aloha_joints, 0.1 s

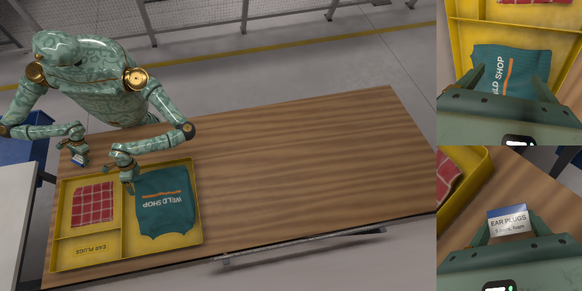R joints 76 35 -111 135 69 -128 -8, 377 -164 18, 54 -20 -82, -36 -93 -1, 74. L joints 68 51 -57 120 96 -118 18, 509 239 148, 37 2 -93, -91 -18 -37, 100. Torso joints 289. Base. Camera 735 685 1137, -42 -6 -91, -10 99 -3
[1.185, 0.882, -0.992, 2.087, 1.680, -2.052, 0.312, 0.91, 1.324, 0.617, -1.932, 2.354, 1.212, -2.232, -0.139, 0.67, 0.289, 0.000, 0.000, 0.000]

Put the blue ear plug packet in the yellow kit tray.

[1.185, 0.882, -0.992, 2.087, 1.679, -2.052, 0.312, 0.91, 1.335, 0.619, -1.923, 2.367, 1.238, -2.248, -0.130, 0.66, 0.289, 0.000, 0.000, 0.000]
